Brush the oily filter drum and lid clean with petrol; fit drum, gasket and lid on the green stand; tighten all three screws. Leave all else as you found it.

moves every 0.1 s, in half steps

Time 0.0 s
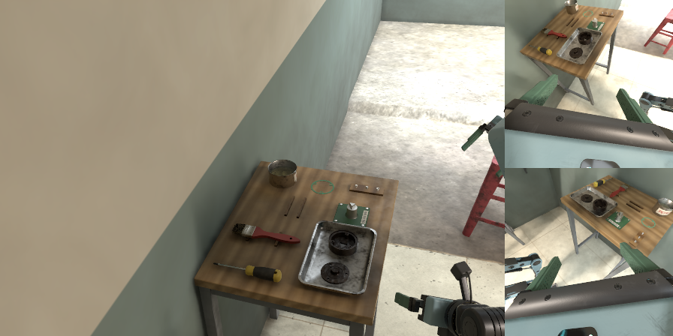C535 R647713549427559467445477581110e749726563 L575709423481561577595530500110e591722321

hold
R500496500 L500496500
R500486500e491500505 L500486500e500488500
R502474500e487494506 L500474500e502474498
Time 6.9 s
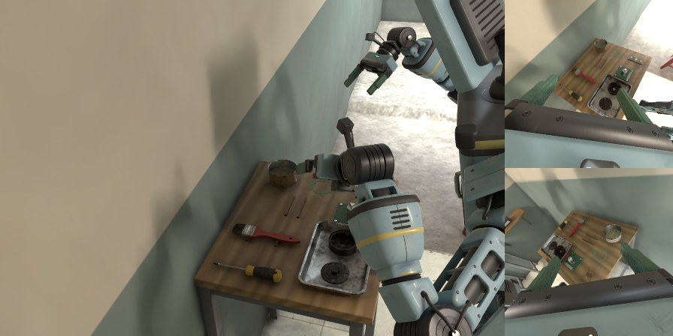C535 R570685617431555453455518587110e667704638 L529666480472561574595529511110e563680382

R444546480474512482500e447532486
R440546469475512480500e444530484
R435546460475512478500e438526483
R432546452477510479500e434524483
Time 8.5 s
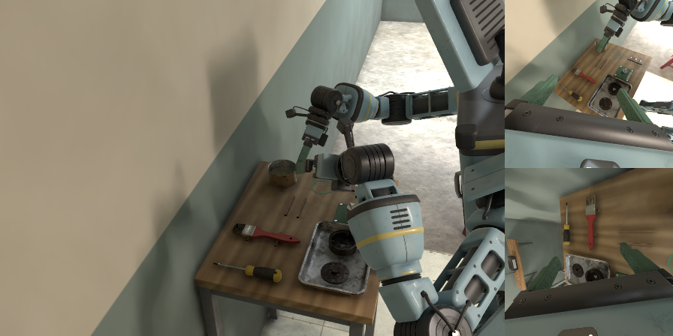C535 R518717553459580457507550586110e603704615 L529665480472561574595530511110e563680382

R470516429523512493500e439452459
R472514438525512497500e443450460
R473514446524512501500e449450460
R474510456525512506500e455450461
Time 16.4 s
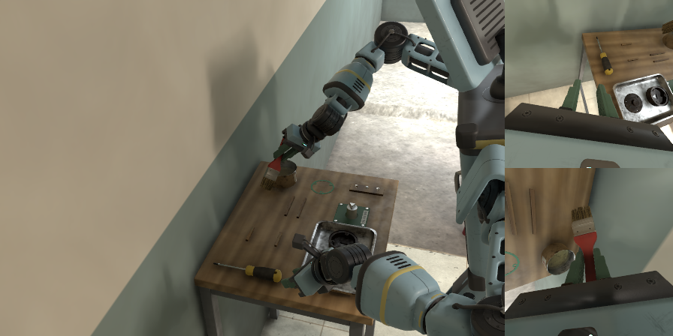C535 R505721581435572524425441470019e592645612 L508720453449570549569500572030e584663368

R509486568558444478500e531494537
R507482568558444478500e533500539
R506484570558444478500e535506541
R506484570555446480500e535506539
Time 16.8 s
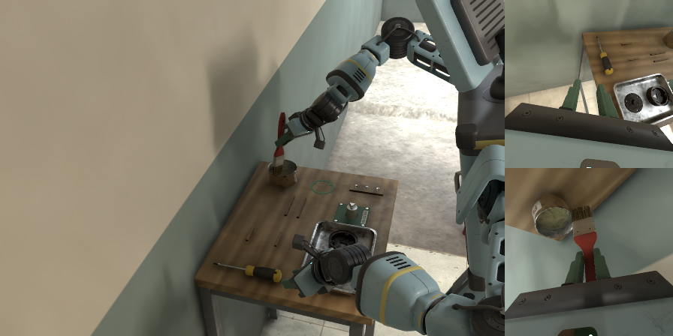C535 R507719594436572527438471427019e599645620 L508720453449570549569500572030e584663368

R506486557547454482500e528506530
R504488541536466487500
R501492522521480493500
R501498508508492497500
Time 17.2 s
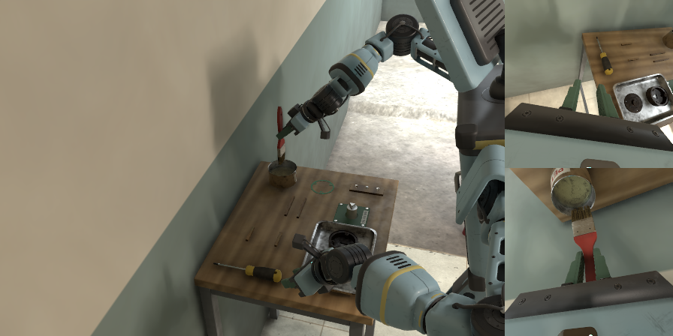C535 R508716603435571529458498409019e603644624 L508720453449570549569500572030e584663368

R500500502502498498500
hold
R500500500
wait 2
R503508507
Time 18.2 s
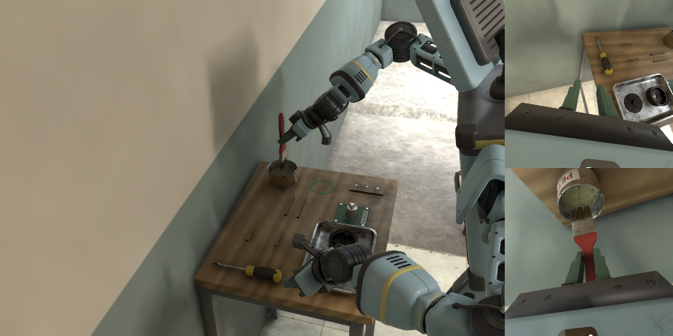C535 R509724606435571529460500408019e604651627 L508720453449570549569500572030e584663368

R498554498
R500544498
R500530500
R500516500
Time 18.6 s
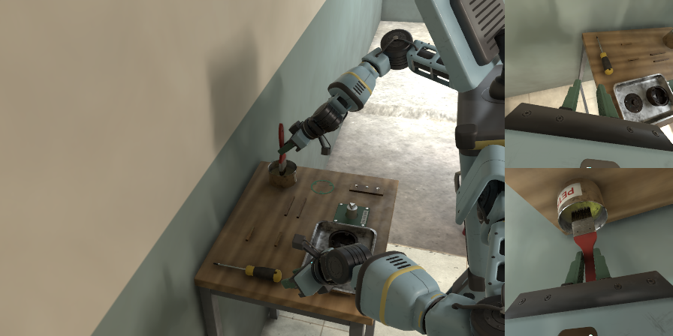C535 R508733605435570529460500408019e602657626 L508720453449570549569500572030e584663368

hold
hold
R500498500
R502484500
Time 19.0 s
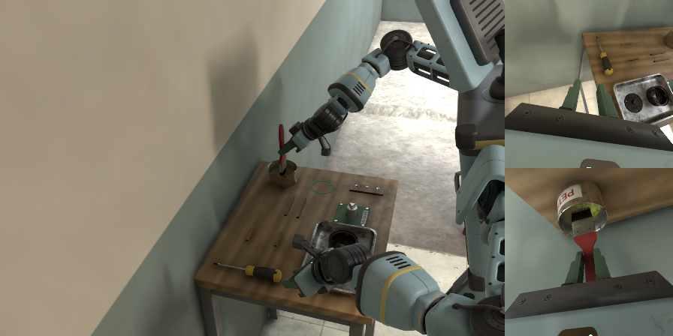C535 R509733605435571529460500408019e602657626 L508720453449570549569500572030e584663368

R502464500
R500444500
R503432494
R514432470500496500500
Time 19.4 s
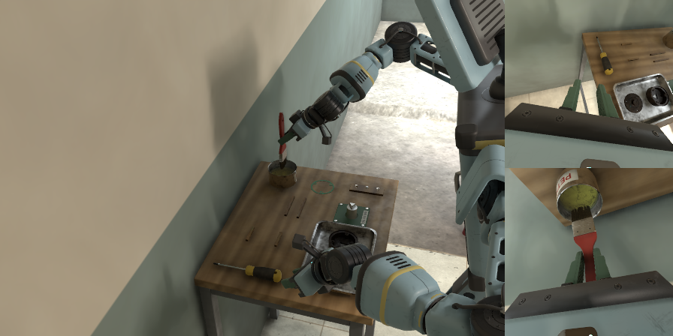C535 R509720604435570528460500408019e604651627 L508720453449570549569500572030e584663368

R526446443500492500500
R536470418500488500500e499470490
R542490403500486500500
R545500397500484500500
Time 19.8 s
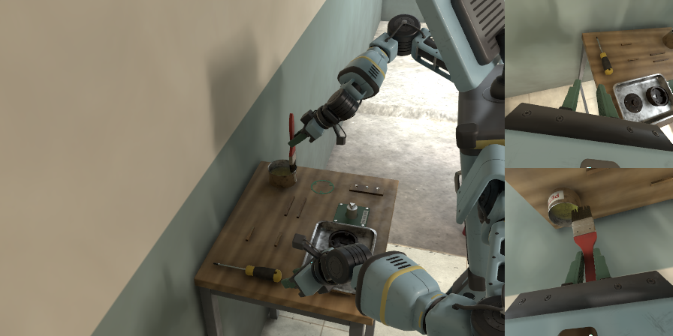C535 R517715586432570522469500405019e604645625 L508720453449570549569500572030e584663368

R547504394500484498500
R547502396500484500500
R547502396500484500500
R547502394500484500500e463492458
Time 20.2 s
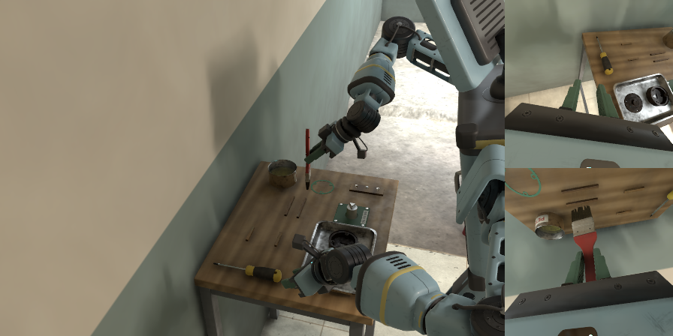C535 R528715563430570514480500402019e599644620 L508720453449570549569500572030e584663368

R545502395500484500500e461490450
R545504399500486500500
R544510401500486498500
R541518409500486498500
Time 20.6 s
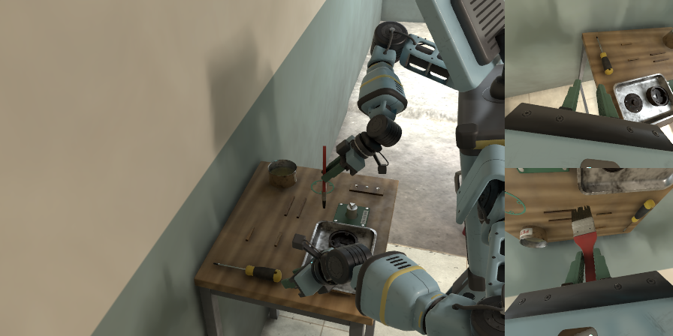C535 R538716541430571507491501400019e590643608 L508720453449570549569500572030e584663368

R538522415500486500500
R538528420500488500500e462516438
R533528426498488500500e467508433
R527526439498490500500e476508444
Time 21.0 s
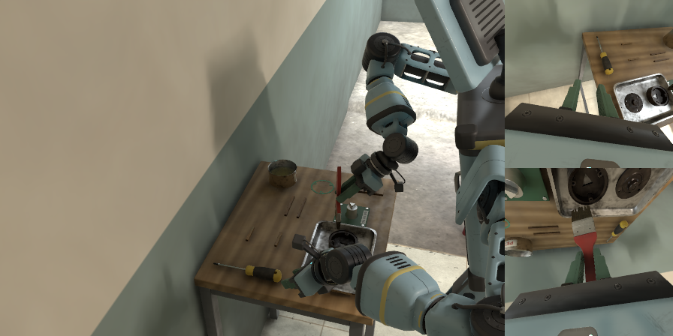C535 R545722526429571501499500400019e582646595 L508720453449571549569500572030e584663368

R521518454500492500500
R512510475
R505506491
hold
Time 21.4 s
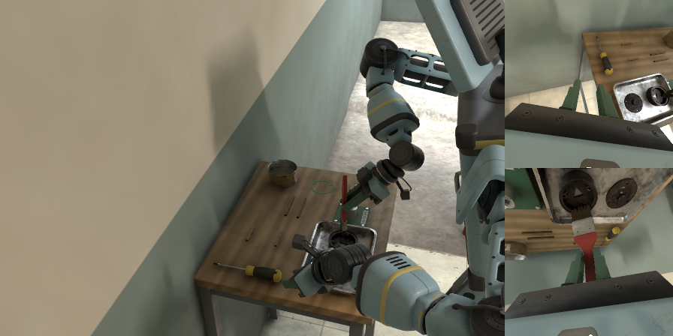C535 R548724520429571498503500400019e579648588 L508720453449570549569500572030e584663368

hold
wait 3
R496516497
R493534495
R495542495
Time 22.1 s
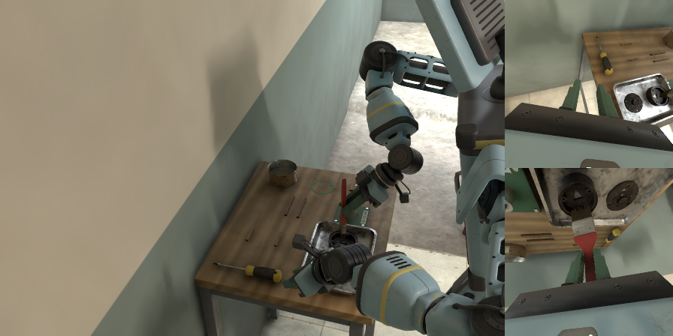C535 R547728519429571498503500400019e578651587 L508720453449570549569500572030e584663368

R498536498
R500522500
hold
hold
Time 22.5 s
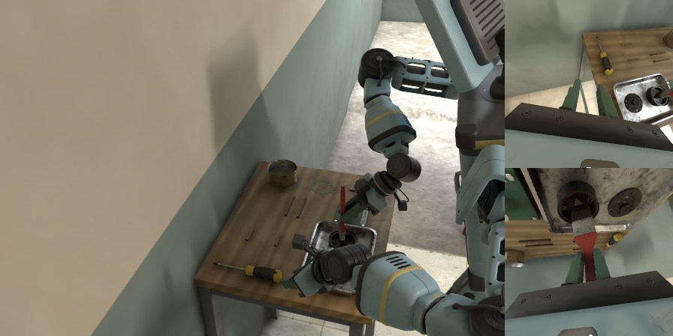C535 R547733519429571498503500400019e577654586 L508720453449570549569500572030e584663368

hold
R500502500
R500506500
R500510500
R500512500
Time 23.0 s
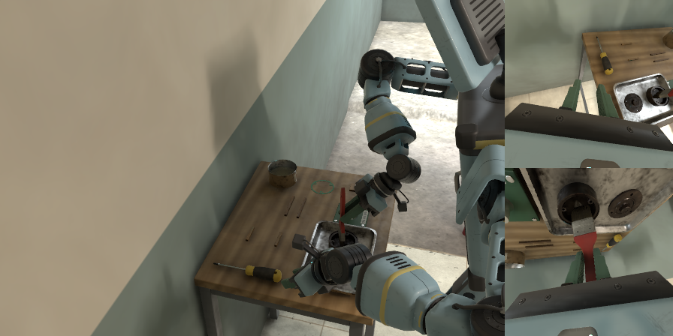C535 R547734519429571498503500400019e577655586 L508720453449570549569500572030e584663368

R500512500
R500500500
hold
hold
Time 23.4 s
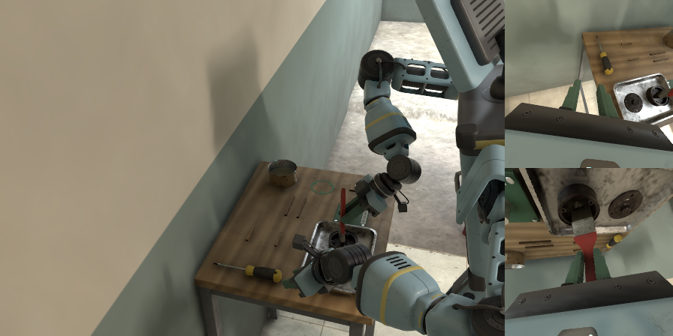C535 R547734519429571498503500400019e577656586 L508720453449571549569500572030e584663368

hold
hold
hold
R502502488500502500500
R501504478
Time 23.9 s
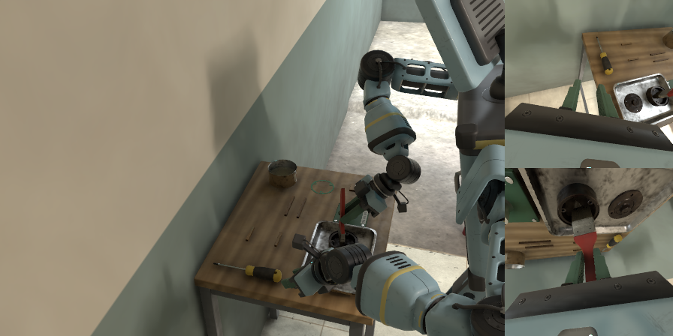C535 R547734518429571498502500400019e577656585 L508720453449570549569500572030e584663368

R501504492
R502504516
R500504530
R500502528
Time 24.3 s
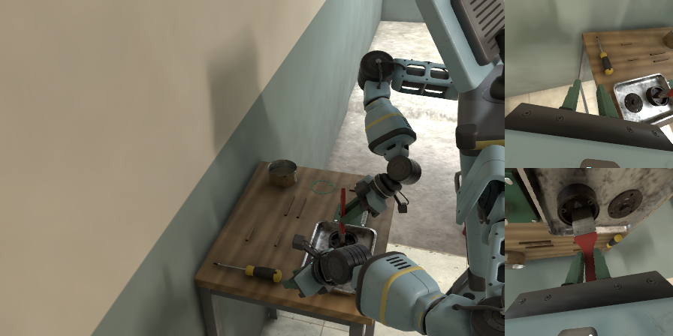C535 R547734519429570498502500400019e577656587 L508720453449570549569500572030e584663368

R501502508
R500504484
R500502470
R502504472
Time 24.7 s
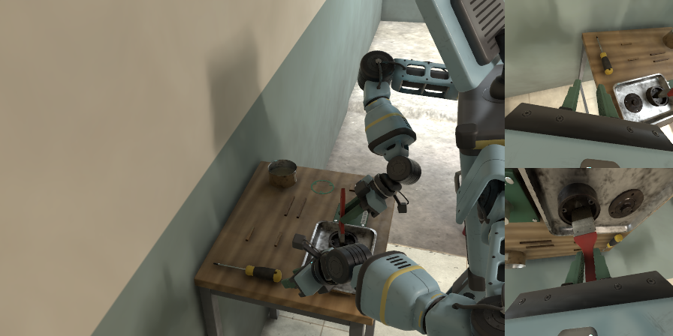C535 R547734518429570499502500400019e577656585 L508720453449570549569500572030e584663368

R501504494
R502504516
R500502530
R500502528
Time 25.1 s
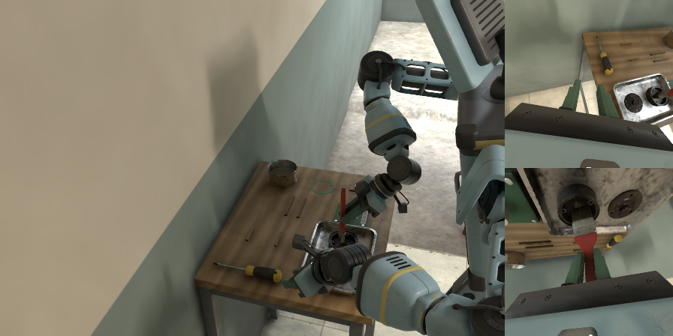C535 R547734519429570498502500400019e577656587 L508720453449570549569500572030e584663368

R499502508
R500502484
R500502470
R502502472
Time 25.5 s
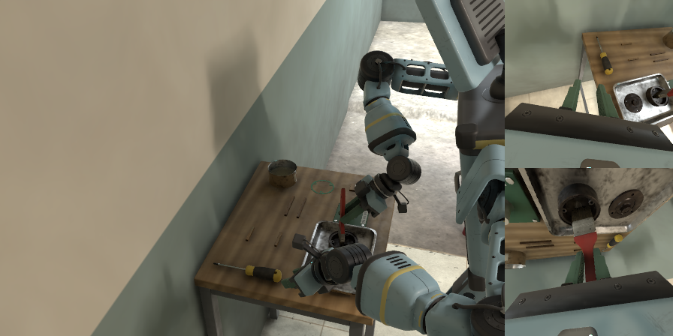C535 R547734518429570499502500400019e577656585 L508720453449570549569500572030e584663368

R501502494
R500502516
R500502530
R500502528
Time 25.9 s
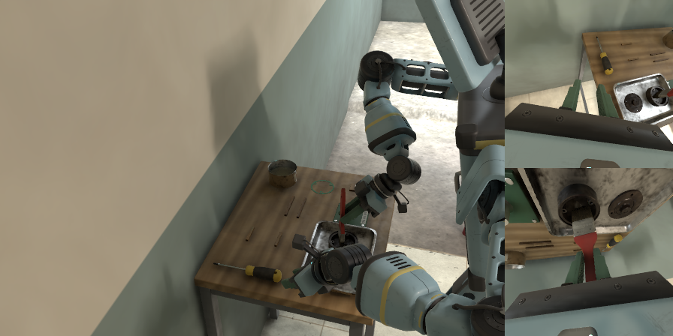C535 R547734520429571498502500400019e577656587 L508720453449570549569500572030e584663368

R499502506
R501502482
R500502470
R500502472
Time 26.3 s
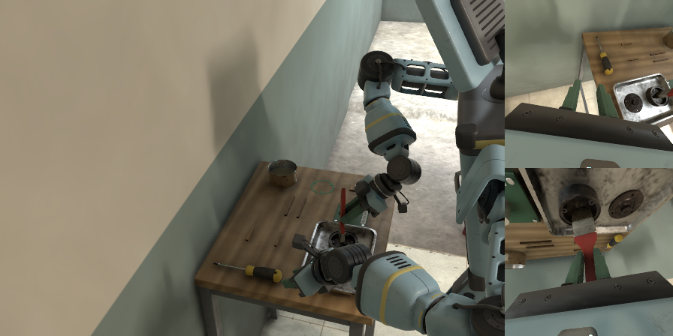C535 R547734518429570499502500400019e577656585 L508720453449570549569500572030e584663368

R501502494
R502502516
R500502528
R498502526
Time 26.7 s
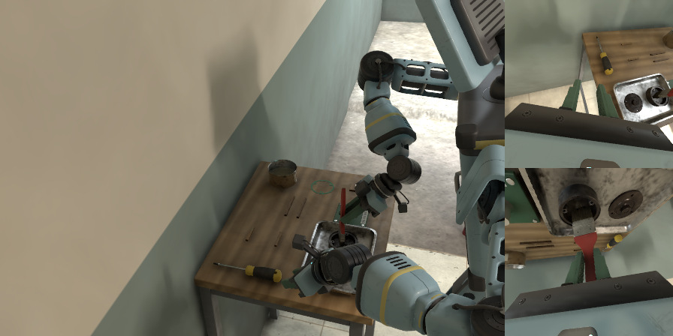C535 R547734520429571498502500400019e577656587 L508720453449570549569500572030e584663368

R499502506
R500502484
R500502470
R500502470
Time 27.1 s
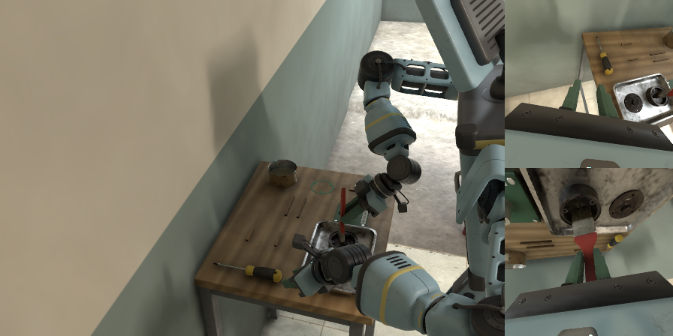C535 R547734518429571499502500400019e577656585 L508720453449570549569500572030e584663368

R499502492
R500502514
R500502528
R500502528
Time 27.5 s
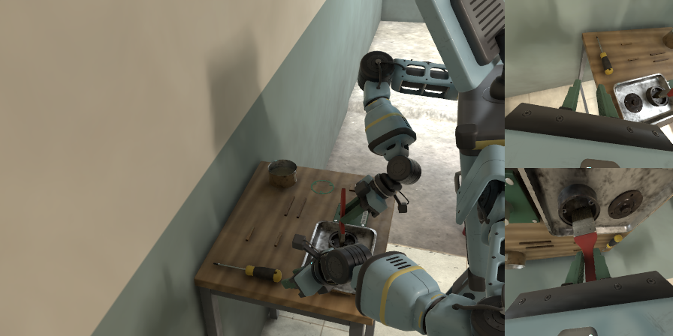C535 R547735520429571498502500400019e577656587 L508720453449570549569500572030e584663368

R499502506
R499502482
R501502468
R500502472
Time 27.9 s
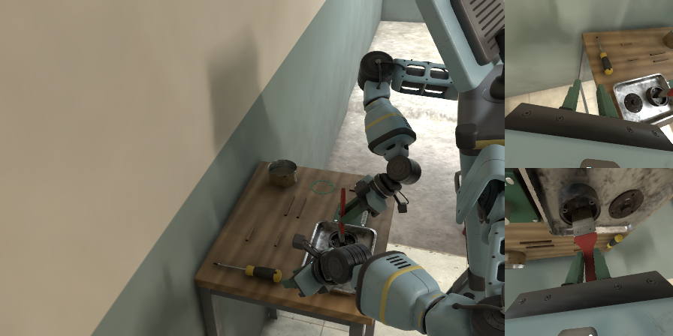C535 R547734518429571499502500400019e577657585 L508720453449570549569500572030e584663368

R501502494
R500502514
R500502528
R500502528
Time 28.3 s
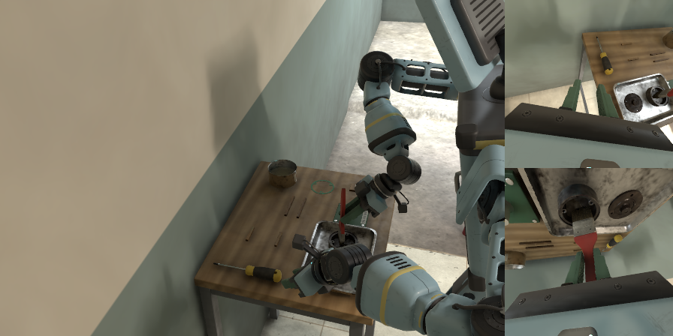C535 R547735520429571498502500400019e577656587 L508720453449570549569500572030e584663368

R499502506
R499502482
R501502468
R500502470
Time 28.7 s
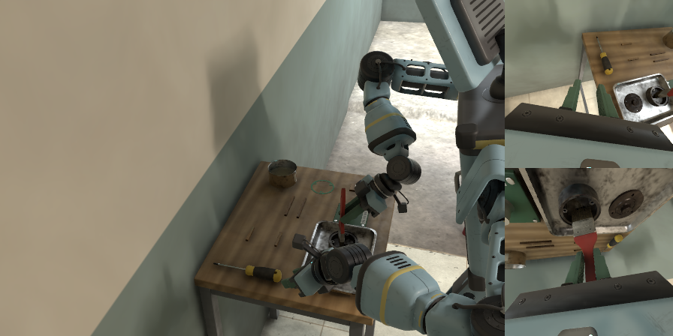C535 R547735518429571499502500400019e577657585 L508720453449570549569500572030e584663368

R501502494
R500502516
R498502528
R498502526
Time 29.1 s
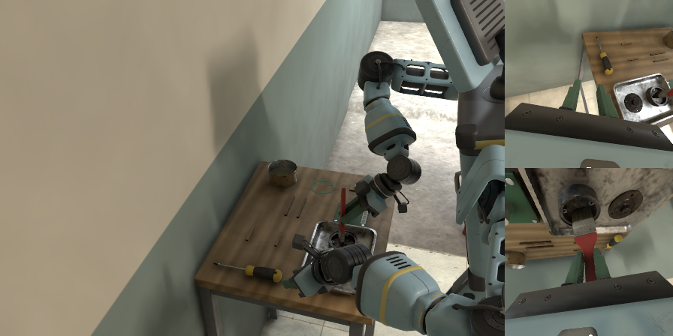C535 R547735520429571498502500400019e577657587 L508720453449570549569500572030e584663368

R499502506
R500502484
R500502470
R500502470
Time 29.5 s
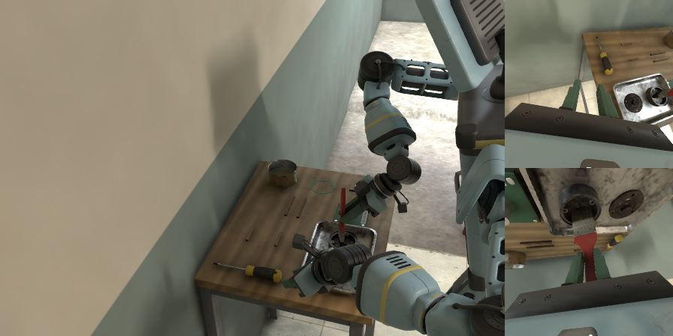C535 R547735519429571499502500400019e577657586 L508720453449570549569500572030e584663368

R501502492e497496490
R500502514
R500502528
R500502528
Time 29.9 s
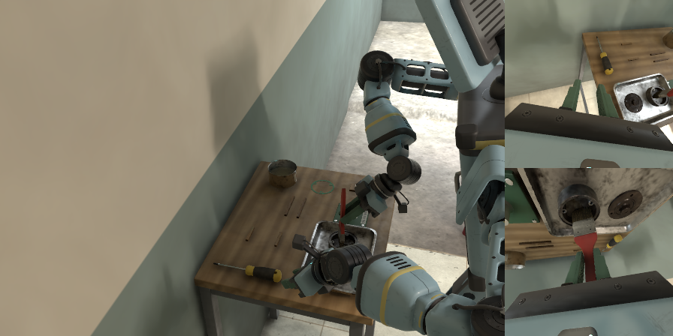C535 R547735519429571498502500400019e577656587 L508720453449570549569500572030e584663368

R499502508
R498502484
R498502469
R500502470
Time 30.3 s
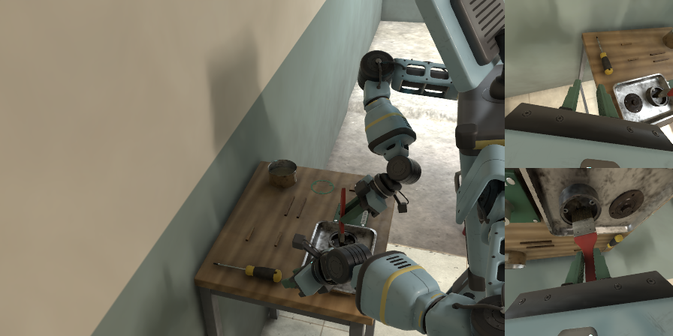C535 R547735518429571499502500400019e577656585 L508720453449570549569500572030e584663368

R501502492
R500502514
R498502530
R498502528
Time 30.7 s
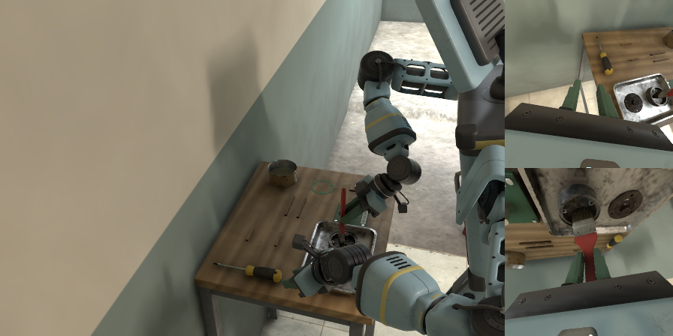C535 R547735520429571498502500400019e577656587 L508720453449570549569500572030e584663368

R499502506
R501502482
R500502470
R500502470
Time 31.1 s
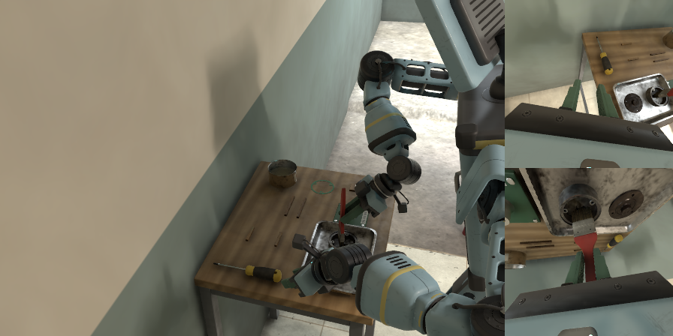C535 R547735518429571499502500400019e577656585 L508720453449570549569500572030e584663368

R499502492
R500502514
R500502530
R500502528
